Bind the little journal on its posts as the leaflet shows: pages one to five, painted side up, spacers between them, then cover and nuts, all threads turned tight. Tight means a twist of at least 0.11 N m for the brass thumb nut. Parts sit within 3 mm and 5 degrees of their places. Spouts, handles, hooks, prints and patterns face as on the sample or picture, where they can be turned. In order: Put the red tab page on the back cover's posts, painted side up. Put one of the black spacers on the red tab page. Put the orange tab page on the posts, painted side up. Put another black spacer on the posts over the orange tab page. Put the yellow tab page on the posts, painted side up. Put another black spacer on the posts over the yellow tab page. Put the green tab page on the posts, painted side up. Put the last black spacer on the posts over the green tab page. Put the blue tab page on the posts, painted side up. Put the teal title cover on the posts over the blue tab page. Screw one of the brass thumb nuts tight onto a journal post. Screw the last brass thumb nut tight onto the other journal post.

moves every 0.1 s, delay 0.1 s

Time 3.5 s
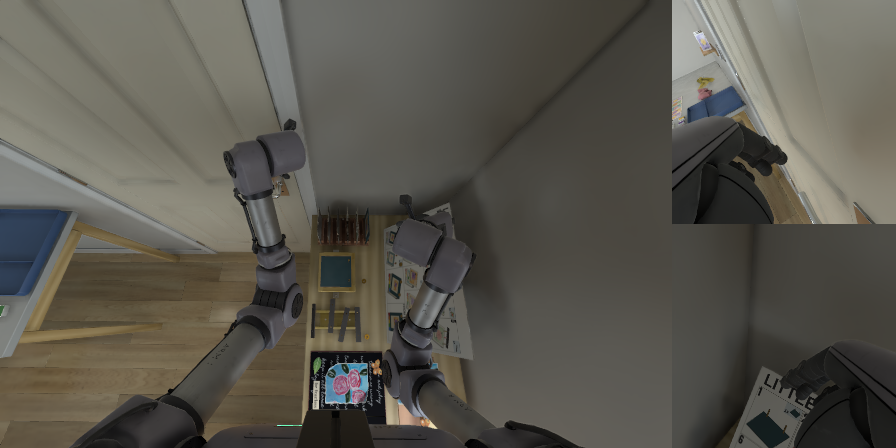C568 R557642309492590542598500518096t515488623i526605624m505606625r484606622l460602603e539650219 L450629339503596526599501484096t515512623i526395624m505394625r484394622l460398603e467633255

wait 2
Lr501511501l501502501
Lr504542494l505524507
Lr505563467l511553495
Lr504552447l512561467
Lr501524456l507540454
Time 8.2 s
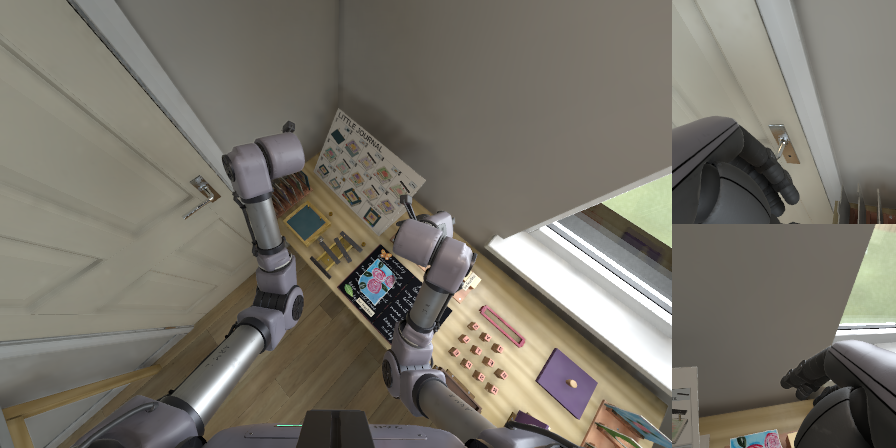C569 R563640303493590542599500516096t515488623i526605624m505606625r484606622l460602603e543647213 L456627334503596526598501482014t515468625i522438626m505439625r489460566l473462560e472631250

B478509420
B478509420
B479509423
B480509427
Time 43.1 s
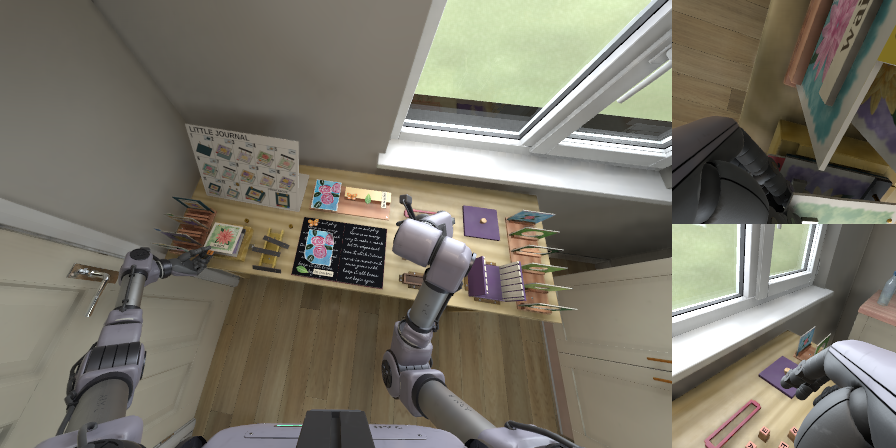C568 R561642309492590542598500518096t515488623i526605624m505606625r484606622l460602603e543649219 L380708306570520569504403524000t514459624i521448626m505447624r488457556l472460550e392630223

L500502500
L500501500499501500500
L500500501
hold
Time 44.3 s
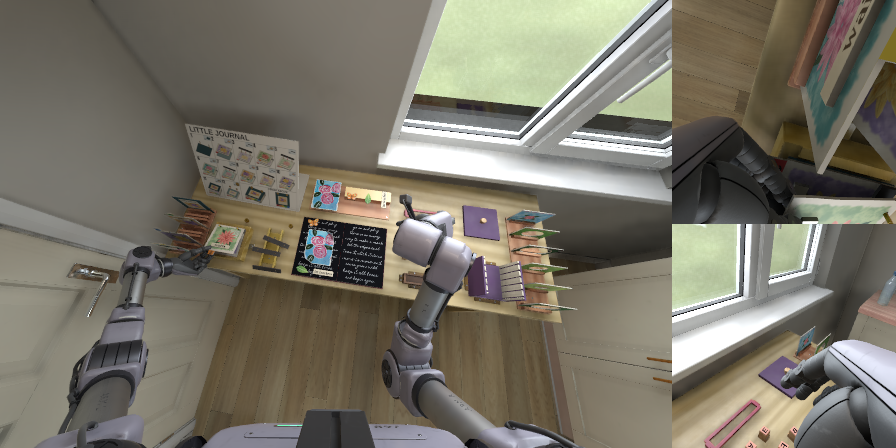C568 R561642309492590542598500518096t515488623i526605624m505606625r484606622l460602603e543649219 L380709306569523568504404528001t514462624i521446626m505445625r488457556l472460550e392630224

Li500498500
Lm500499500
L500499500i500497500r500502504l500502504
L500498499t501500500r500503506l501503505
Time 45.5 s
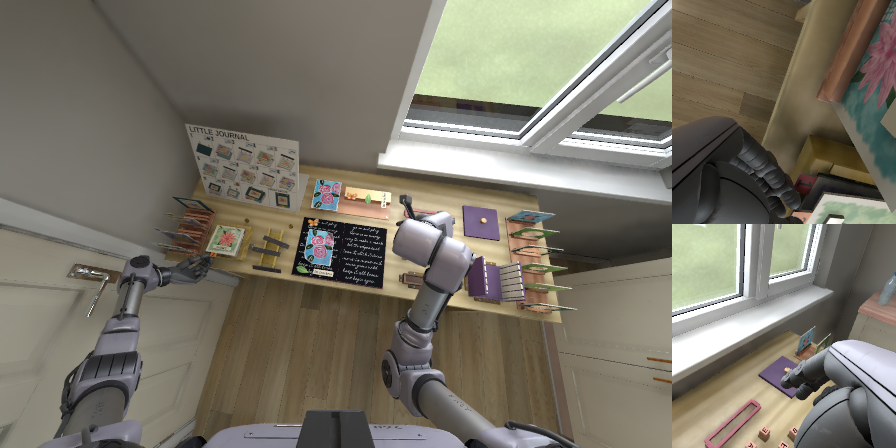C568 R561642309492590542598500518096t515488623i526605624m505606625r484606622l460602603e543649219 L379712299569523568504404528006t515463624i521442626m505442625r489460566l473462559e391630218

L498508490
L498504486
L498496481501502502500
L500488480503505504500t500502500i500499499m500498500
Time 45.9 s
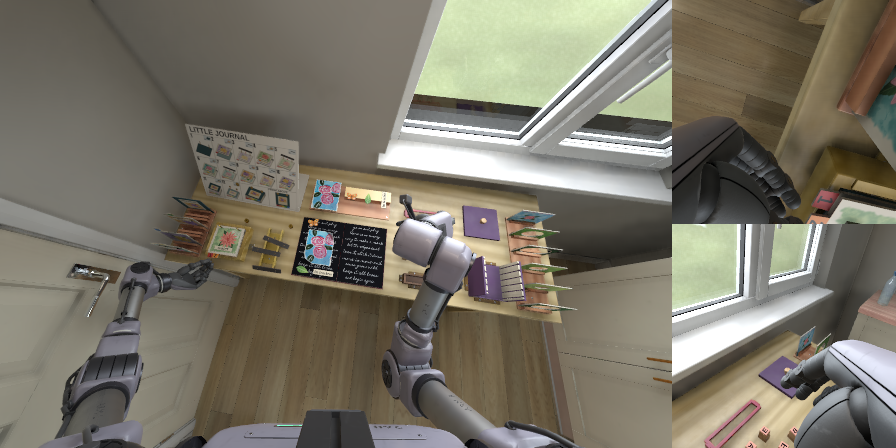C568 R561642310492590542598500518096t515488623i526605624m505606625r484606622l460602603e543649219 L378715293570523568504404528006t515463624i521442626m505442625r489460566l473462559e391630218

L507481487507512508500t500506500i500495499m500495500
L513477494510519511500t500509500i501492499m500492500
L517477499511522513500t500508500i501492500m500493500
L517479501511521513500
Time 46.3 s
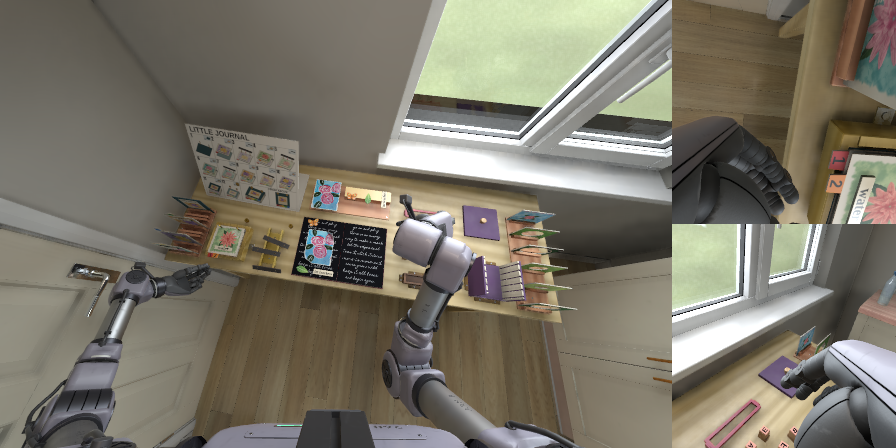C568 R561642309492590542598500518096t515488623i526605624m505606625r484606622l460602603e543649219 L382706288579526555522404514018t515470624i522436625m505436625r489460566l473462559e385625204

L518480502511521513500
L517481503511521513500
L518484503511521513500
L519486504512522513500
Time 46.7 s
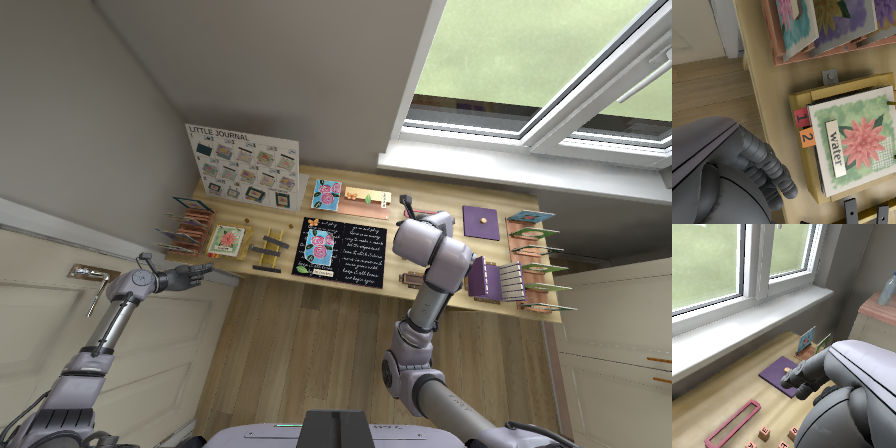C568 R561642309492590542598500518096t515488623i526605624m505606625r484606622l460602603e543649219 L390698288587537533542410489024t515473624i522433625m505434625r489460566l473462559e381621198

L519488505512522513500
L519489507511521513500
L520491508511521513500
L521493509511521513500
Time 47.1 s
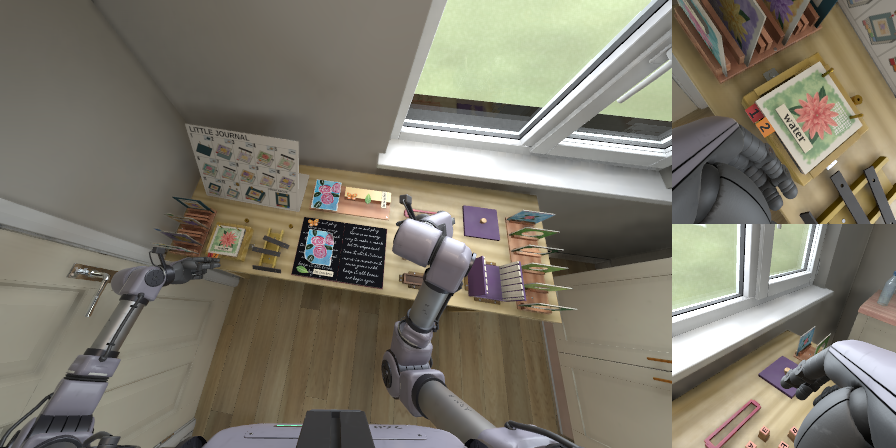C568 R561642309492590542598500518096t515488623i526605624m505606625r484606622l460602603e543649219 L398694290585551512551424459025t515473624i522433625m505434625r489460566l473462559e382621196

L521496509511520513500
L521498510511521513500
L522500511511521513500
L523501512511522513500
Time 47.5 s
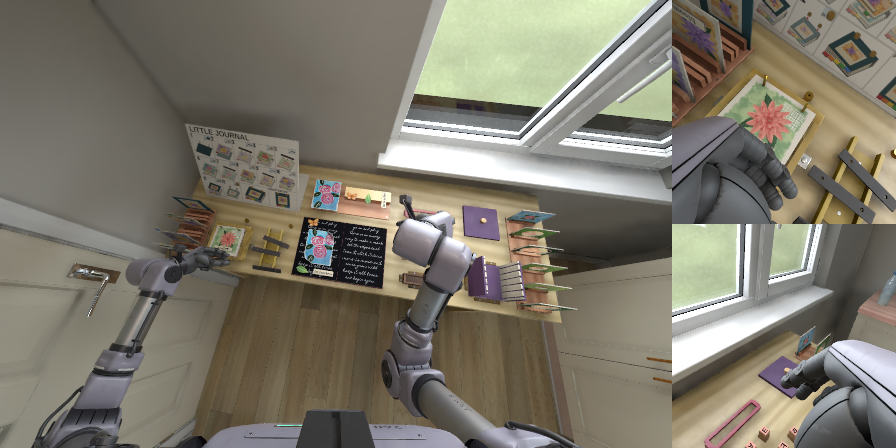C568 R561642309492590542598500518096t515488623i526605624m505606625r484606622l460602603e543649219 L407693293575566496547443432025t515473624i522433625m505434625r489460566l473462559e388628197

L523504512511522514500
L523506513512521514500
L523508514512521513500
L523510515511521513500
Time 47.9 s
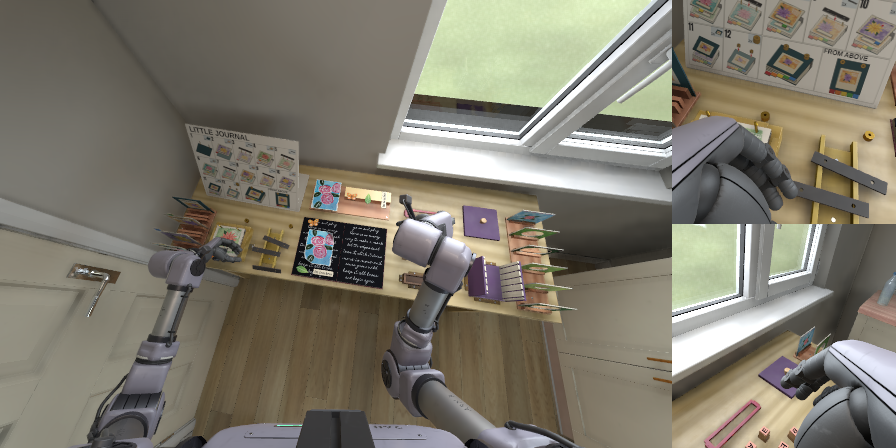C568 R561642309492590542598500518096t515488623i526605624m505606625r484606622l460602603e543649219 L416695299556582487530465411025t515473624i522433625m505434625r489460566l473462559e401639200

L523512516511521514500
L524514516511521514500
L524516517511521513500
L524518517511521513500
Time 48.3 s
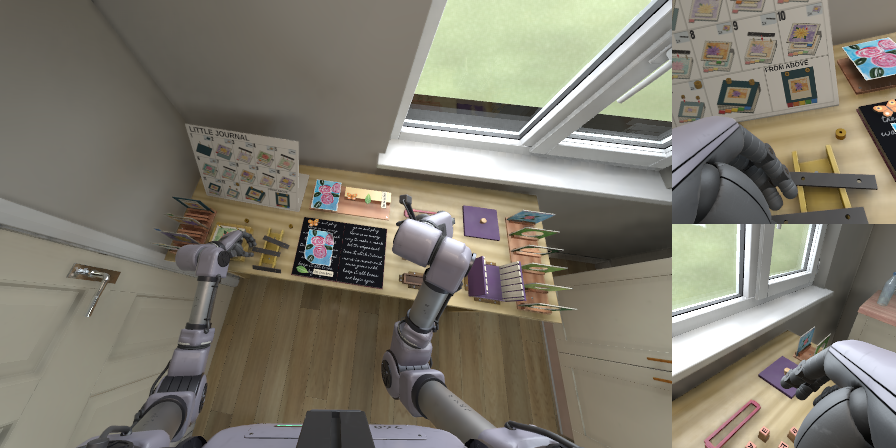C568 R561642309492590542598500518096t515488623i526605624m505606625r484606622l460602603e543649219 L425701306534593487505484401025t515473624i522433625m505434625r489460566l473462559e418647206

L524521518511521514500
L524523519511522514500
L524523520511521514500
L522522518511519513500
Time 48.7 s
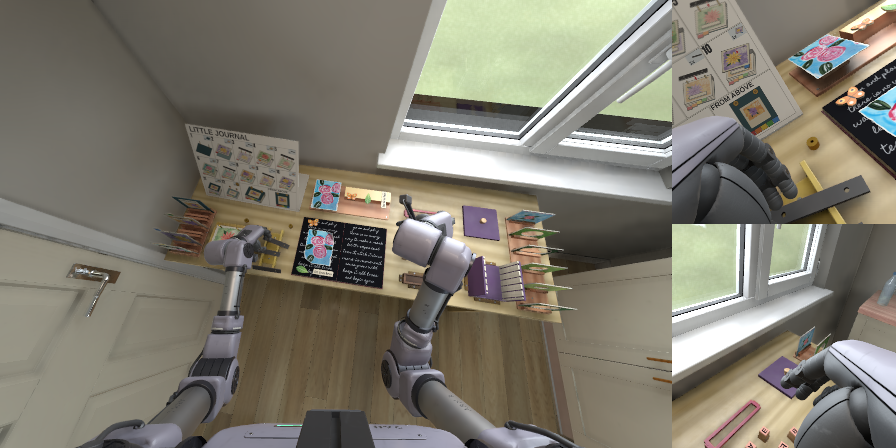C568 R561642309492590542598500518096t515488623i526605624m505606625r484606622l460602603e543649219 L435711314511599496474499403025t515473624i522433625m505434625r489460566l473462559e434650214

L514514510507512508500
hold
L499500501
hold
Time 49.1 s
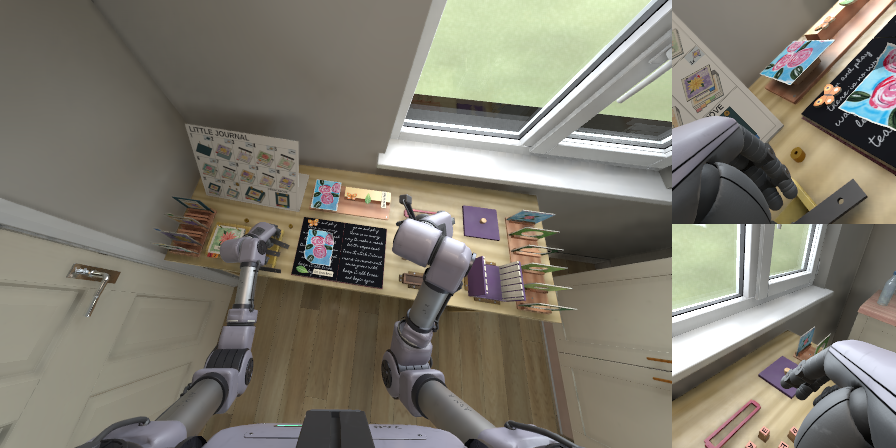C568 R561642309492590542598500518096t515488623i526605624m505606625r484606622l460602603e543649219 L439716318501600503461503408025t515473624i522433625m505434625r489460566l473462559e441651218

L500501500
L500510500
L500520500
L500518500
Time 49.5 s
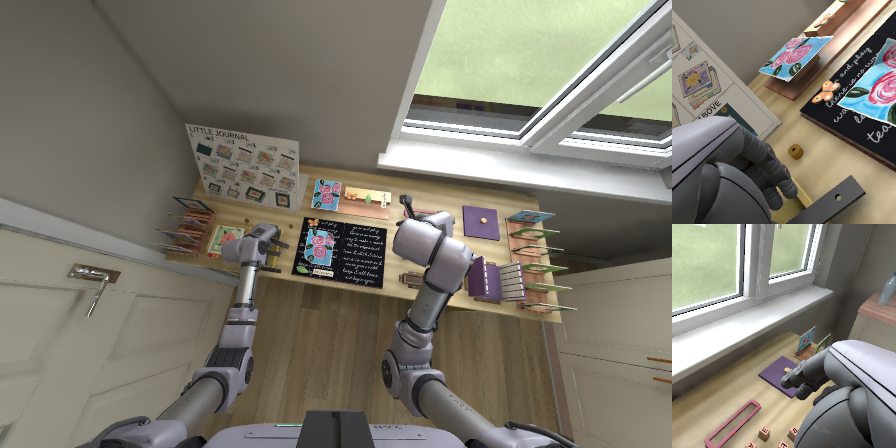C568 R561642309492590542598500518096t515488623i526605624m505606625r484606622l460602603e543649219 L439719319501600503461503408025t515473624i522433625m505434625r489460566l473462559e441651219

L500512499
L500505500
Li500499501
Lt500497500i500500501m500503500
